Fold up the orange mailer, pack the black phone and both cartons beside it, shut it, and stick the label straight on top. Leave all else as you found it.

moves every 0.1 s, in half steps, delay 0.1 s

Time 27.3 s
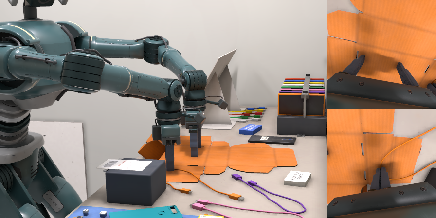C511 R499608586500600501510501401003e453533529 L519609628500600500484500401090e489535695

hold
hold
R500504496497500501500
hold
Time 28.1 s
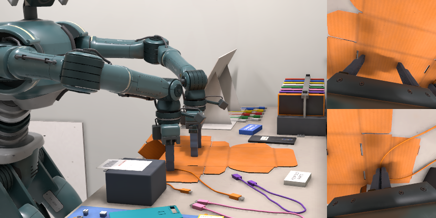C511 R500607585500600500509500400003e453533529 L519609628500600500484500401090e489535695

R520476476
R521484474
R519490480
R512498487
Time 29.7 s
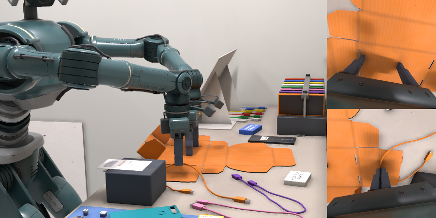C511 R505602579500600500509500400003e452531527 L515609632501600500476500403089e489534699

R504498500 L472506532499512502500
L475508529499510502500
L479508526499508502500
L483508521501506503500
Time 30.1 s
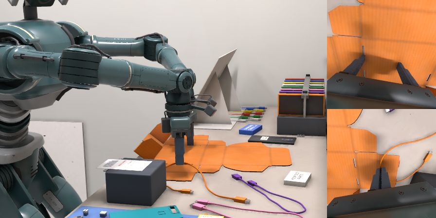C511 R506601578500600500509500400003e452531528 L511609637501600500468500405089e489533706

L487508516501504503500
hold
hold
L496506505
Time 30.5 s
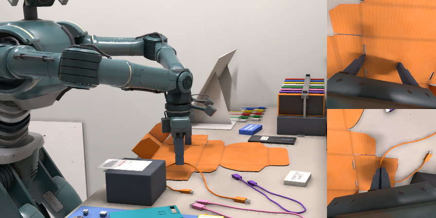C511 R506601578500600500509500400003e452531528 L509609639501600500464501407090e488533709

hold
hold
L498492506499498502460
L498476514499498502460
L501460530498492499460
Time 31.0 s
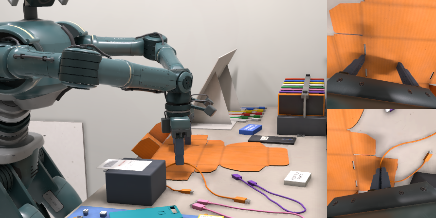C511 R506601578500600500509500400003e452531528 L508609640500600501465501406086e488533709

L498458547498486499460
L481464553500482500460
L459474548499480502467
L442484537499484502500
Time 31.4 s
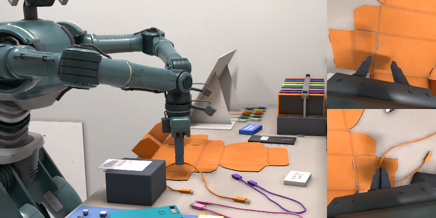C511 R506601579500600500509500400003e452531528 L507601648501600500473500404050e485528719

L436494526502490501500
L444500516
L457502511
L475502507e496492511
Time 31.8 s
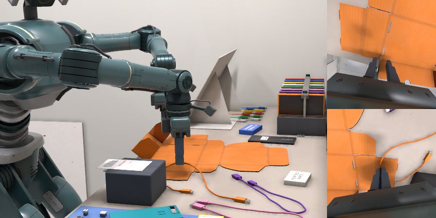C511 R506601579500600500509500400003e452531528 L495599654501600500481500402026e482527727

L490500503
hold
L501502498499500502474
hold
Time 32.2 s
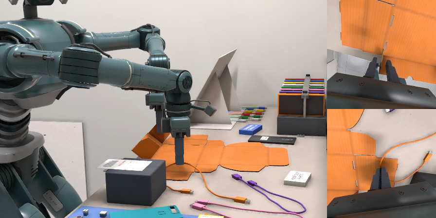C511 R506601578500600500509500400003e452530528 L492599655500600500481500402026e482526727

L500500500
hold
hold
hold
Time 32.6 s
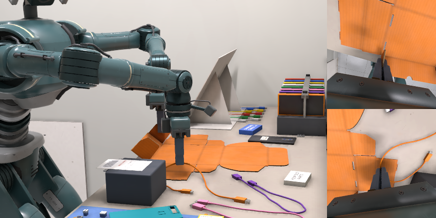C511 R506601579500600500509500400003e452530528 L492599655500600500481500402002e482526728

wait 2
L499500504501502498500
L498500510501506498500
L496500520500508500500
L496500526499510502500
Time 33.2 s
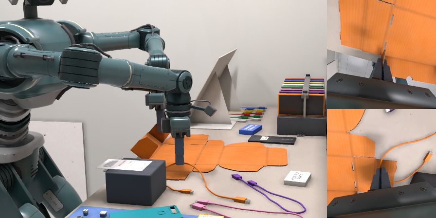C511 R506601578500600500509500400003e452530528 L492599657501600500478500402002e481526728

L495500533500512500500
L495500533500514500500
L496500531500514500500
L497500529500512500500
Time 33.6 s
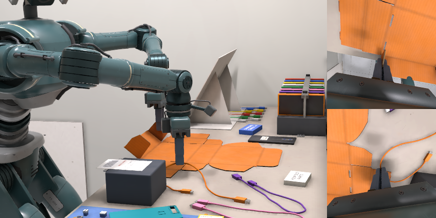C511 R506601579500600500509500400003e452530528 L491599663500600499470500405002e478526734

L497500523500510500500
L498500514502506501500
L500500506
hold
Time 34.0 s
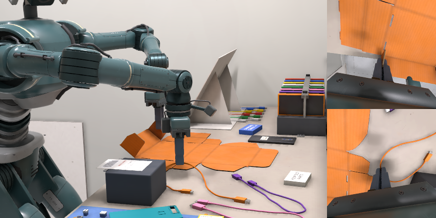C511 R506601579500600500509500400003e452530528 L490599667500600500464500407002e475526739

L499500502500500500500
hold
R500502500
R501518498
R499534497
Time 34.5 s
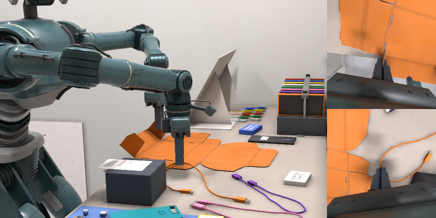C511 R506601579500600500509500400003e452530528 L490599667500600500464500407002e475526739

R499536497
R499526497
R501514498
hold
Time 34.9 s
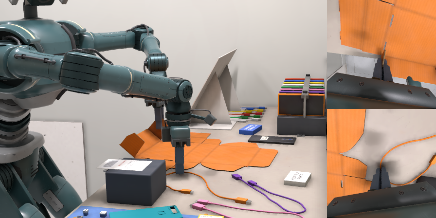C511 R506608578500600500509500400003e453533528 L490599667500600500464500407002e475526739

hold
hold
R500500500500500500515 L500500500500500500524
hold
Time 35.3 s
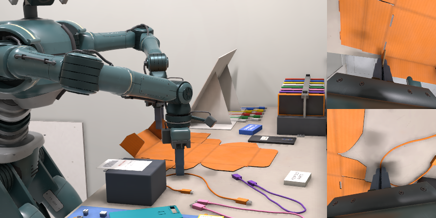C511 R506608578500600500509500400003e453533528 L490599667500600500464500407002e475526739

hold
hold
hold
hold
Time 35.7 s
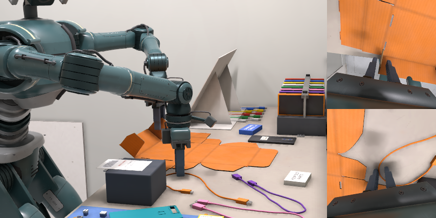C511 R506608578500600500509500400018e453533528 L490599667500600500464500407026e475526739

R495486502 L519498497
R487460506500504500500 L553494491497500501500
R471442512503516499540 L579490497495500502538
R452442517504532500540 L587486515495500502500
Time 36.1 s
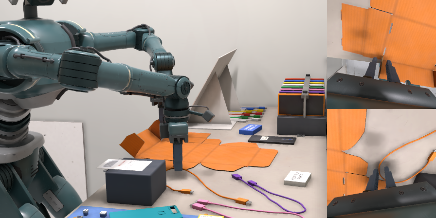C511 R504603579500600501507501400018e452532527 L497598666500600499464499407026e476526737

R437452522505544498540 L578484538495502502500
R429464527507550499533e470482473 L566482557494502500500
R423480530507546499500e474486479 L551486570496500500500
R421494531504536500500 L535494579
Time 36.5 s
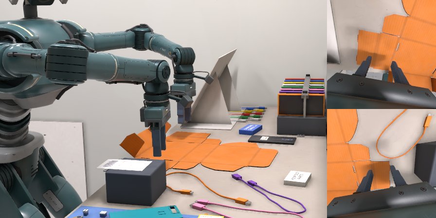C511 R491594584502600505476505403054e446527522 L513595675498600495463494407060e475526739

R439502523502522501500 L518500563500500500500
R470502511502510501500 L506502533
R492502503 L501502507
L501500498500500500500
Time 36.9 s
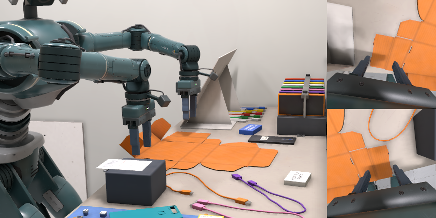C511 R480594587503600506463506407064e443527519 L516595685498600494463494407064e470527745

hold
L500500500
R500504500 L500504500
R499526502 L501528503e500502500
R496550505 L502550505
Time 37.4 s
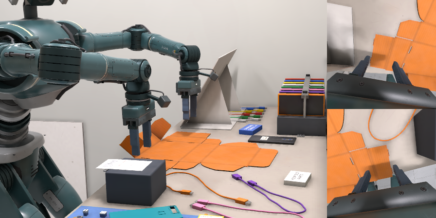C511 R480594588502600506463506407064e443527519 L516595685498600494463494407064e470527745

R496558505 L504558506
R497554503 L503554503
R500542500 L502542501
R500530500 L500530500
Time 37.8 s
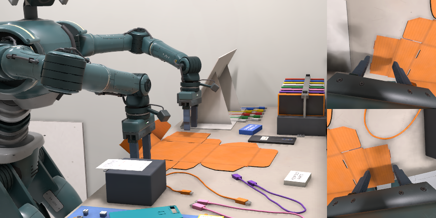C511 R480604588502600506463506407064e445532520 L517606686498600494463494407064e471530744

R500516500 L500516500
L500506500
hold
hold
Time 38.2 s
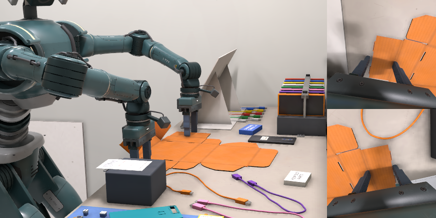C511 R480608588503600505463506407064e445534521 L517609686498600495463494407064e471531744

R501506507 L497504492
R504504512 L494502487
R506502513 L494502487
L497500492
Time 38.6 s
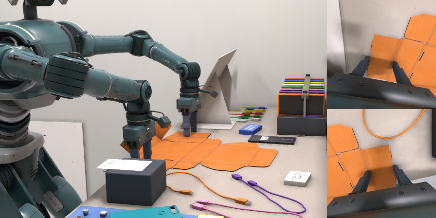C511 R480608589502600505463506407065e446534521 L516609685498600495463495407065e472531743

R503496508 L498496495
R504490506 L498490495
R503482508 L498480495
R503474508 L496472490
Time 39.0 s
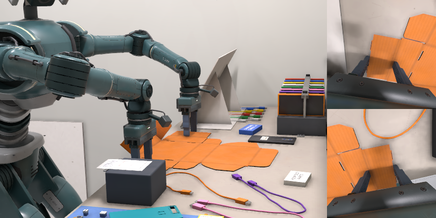C511 R481607590502600505463505407066e446534522 L516608685498600495463495407066e472531743

R506466513 L493466484
R508462518e509478506 L491464479
R510462528e518478514 L489464474
R513464533 L487466469
